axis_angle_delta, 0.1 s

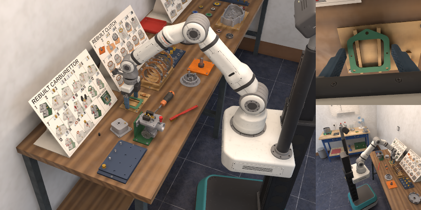R 621 -86 874, 0 -1 -100, -28 -96 1, 81. Base. Camera 287 1340 2119, 11 -75 -66, -99 -14 0

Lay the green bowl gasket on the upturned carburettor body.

position: 0.0 0.0 0.0; gripper: 7.6
base: 0.0 0.0 0.0
